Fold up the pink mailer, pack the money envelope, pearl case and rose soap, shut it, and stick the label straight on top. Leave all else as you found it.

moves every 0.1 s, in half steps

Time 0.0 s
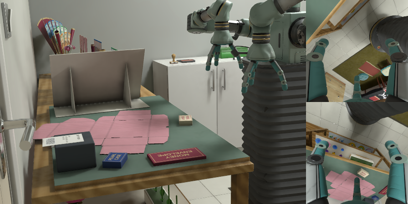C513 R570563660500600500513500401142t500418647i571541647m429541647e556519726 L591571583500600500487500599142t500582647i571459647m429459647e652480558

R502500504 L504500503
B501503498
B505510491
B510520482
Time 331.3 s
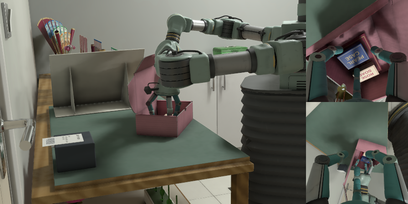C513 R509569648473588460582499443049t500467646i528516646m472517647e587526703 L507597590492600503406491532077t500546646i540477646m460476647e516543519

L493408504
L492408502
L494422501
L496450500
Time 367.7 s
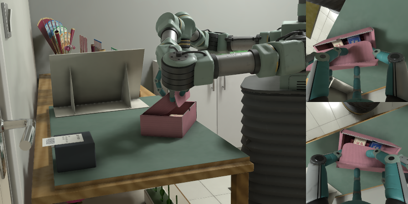C513 R524575611494599490448489415056t500462646i529514644m468519645e560540673 L514575582501599511493512401055t500538645i529486644m468481645e518543510

R504504498507490487500t500508499i492498499m510494498 L504504503487510493500t500492498i492502498m510506498
R504506498507500487500t500503500i499502501m506497500 L504506503487500493500t500497500i499498500m505503500
R502510499508506489500t500501500i503504502m503499501 L502510504487494493500t500499500i503496501m503501501
R500512500508510489500t500500499i504505501m501500501 L500510504485490494500t500501500i504495501m501500501
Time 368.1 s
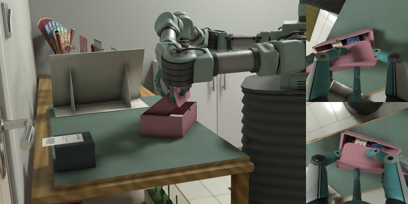C513 R524575611498600493448492415060t500458647i531515645m467519645e560538672 L514575582503600508493508401060t500542646i532485645m467481644e517541512

Rt500500499i504506501m499501501 L500510504i504495502m498499502
R499508498504504491500t500500499i504506501m498501502 Lt500499500i503495501m498499502
Rt500501500i503505501m498501501
Rt500504500i499502500m501499501 Lt500494499i496499499m504502500
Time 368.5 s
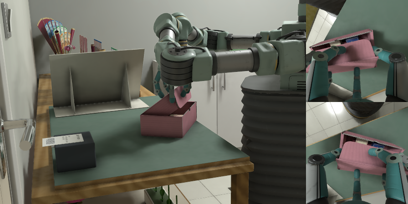C513 R523576611500600494445495416071t500454647i537519646m463521646e559538670 L514576582504600505495505400070t500546647i537482646m463479646e517541514

Rt500507499i495500499m505497499 Lt500490498i491502498m509505498
Rm505497500 Lt500487497i487504497m514508497
R504506500503500501500 L505506502498500501500
R510514497505500509500i497500500 L511514499501500511500t500490498i491503498m512507498e502502495
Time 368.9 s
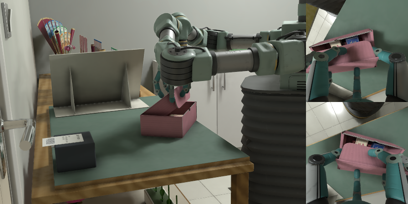C513 R523576611499600495445496416068t500455646i535519646m464521646e559538670 L514576582503600505495505400065t500543646i533483645m464479645e517541514

R516524496507500517500i498499500m505497500 L517522498503500519500t500493499i494501499m510505499e503506485
R519528494508500523500 L519528497504500523500t500494500i495500500m508504499
R519530494509498525500 L519530497505502525500t500496500i496500500m507504499
R518530495509498525500i496499499 L517530498506502524500i497499500m507503500
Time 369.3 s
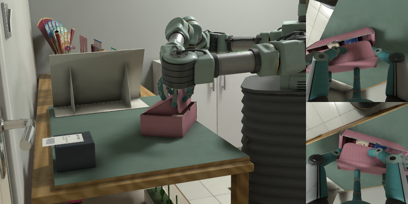C513 R525580610485599500446492416068t500455646i535518646m464521646e560541672 L516580581489599509494509401067t500544646i534482646m464479645e518542510

R516530496506494524500m506496499 L517530498506506524500m506503500
R516530496506492524500 L516530496508508523500
R515526498503490519500 L514526497508510518500
L510518497504508511500m507502499
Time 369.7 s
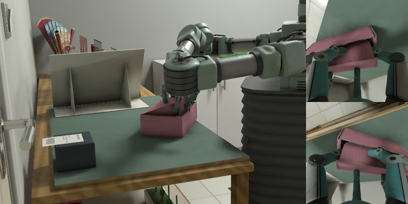C513 R527585609472596502451487414068t500456646i534519646m462521646e561544674 L518585581476596516489513401068t500543646i534481646m462479646e519547506

R506508499502494504500m508498500 Lt500496500m508501499
hold
Rm510498499
Rm509499499 Lt500495499i497501499m507503499
Rt500504500i497500500m507500499 Li498501500
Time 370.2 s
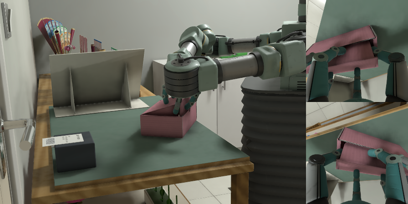C513 R527585609470595502452487413068t500456646i534519646m462520646e561545674 L518585580475595516488514402068t500544647i535481646m462479646e519547505

R504500503502494495500t500502500i499500500m503500500 L502498499495506496500t500498499i500499500m504501500
R504498507501486490500t500499500i501500500m499500500 L500496496492514493500t500504500i505496501m498498501
R504496511502478487500t500498500i502501500m498501500 L500496491491520491500t500508500i509494500m494495500
R506498515504474486500t500497500i502501500m498502500 L498498488489526492500t500507500i509494500m494494500
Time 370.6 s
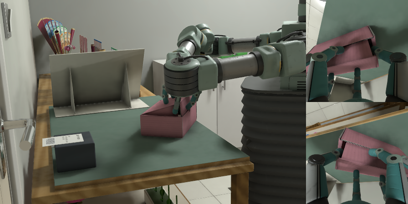C513 R528585610473596501457489410073t500454646i536520646m460521646e562544675 L518585580478596515483511402077t500549647i539478647m460478646e519546505

R507500517502470487500t500497500i503502500m497502500 L497498486491530491500t500505500i506496500m494495500
R510500518500466488500t500494500i508505501m494504501 L498498485493534492500t500502500m497498500
R508504518499464489500t500496500i507505501m495504501 L496502484495536491500t500500501
R505508518499464489500i505504500m496504501 L494506485497536490500t500499500
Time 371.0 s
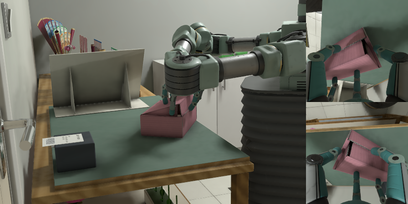C513 R529585613479598497473492404086t500448647i543524647m454525647e564543678 L517585577485598514466508406090t500553647i545474647m453473646e520545502

R504512516498466488500m498503500 L493510488494534489500m502501501
R502514512498472488500m499503500 L494512489494528489500
R502516508498480488500m500502500 L499516494494520489500m503502501
R502516504497490490500m501501500 L501518497496510489500
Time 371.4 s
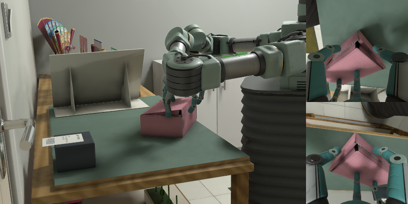C513 R529587615487599493489492401090t500448647i545525646m452528647e565545681 L516587576493599513451508413089t500552647i545474647m453473647e521545500

R503518501497496490500m502501500 L504520498497504490500m503502500
R503518501m502500500 L502520499496500493500m504502500
R503514501500500496500m502499500
L503508501
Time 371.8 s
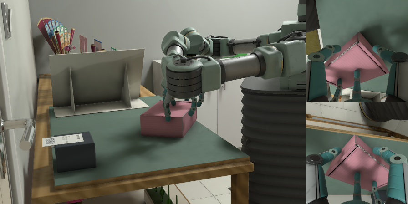C513 R529590615491599491491491401090t500448647i545525646m453528646e565547681 L516590575497599512450509414089t500552647i545474647m454473647e521547500

Rm502498500 Lm504502500
hold
Rm503497501 Lm505502500
Rm504497501
hold
R503504501m504496501 Lm505502501
Lm506502501
hold
Rm504495501
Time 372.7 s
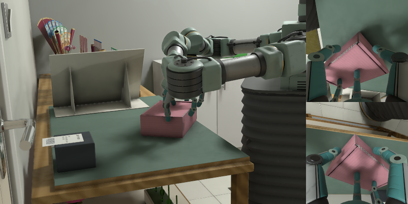C513 R529590615490599491491490401089t500448647i545525646m453528646e566547681 L516590576497599513450510414089t500552647i545474647m454474646e521547500

Rm505495501
R503496501 L504498498
R505482502 L504482498m507502501
R505466502 L505466497
R505452502 L505452497
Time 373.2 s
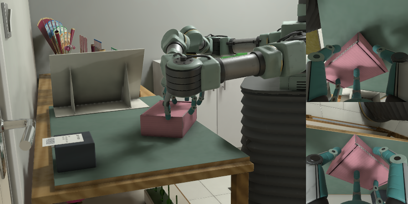C513 R529588615492599492491491401085t500448647i545525646m457524647e565545681 L516588575498599512450509414085t500552647i545474647m460475647e520546500

R507446501m499501499 L506444499m498500500
R507446501m498502499 L505444497m495499499
R505454502 L504454500
R504468503m498502500 L504470500
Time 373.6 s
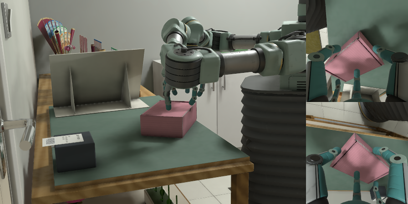C513 R530580615492599492490491401087t500448647i545525646m456525646e565539680 L517580575498599511450509414087t500552647i545474647m456475646e520540501

R503484501 L503484501
hold
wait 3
Lt500504501i503498501m497498501
Lt500513502i511494502m489493502
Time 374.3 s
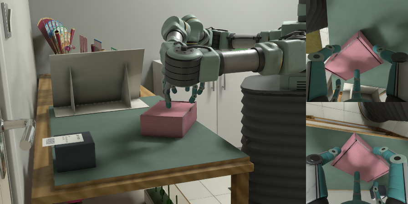C513 R530578615492599492490491401088t500448647i545525646m455526647e565538680 L517579575498599511450509414089t500553647i546473647m455474647e520539501

Lt500523501i519489501m482489501
Lt500523499i519489499m481489500
Lt500516498i515491498m484491498
hold
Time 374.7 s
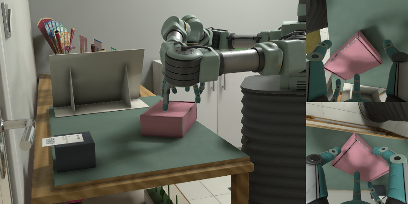C513 R530579615492599492490491401088t500448647i545525646m455526647e565538680 L517579575498599511450509414140t500579647i567461647m433461648e520539501

Lt500504499
Lt500502500
hold
L501498497500502500500t500495500i497502500m503502500
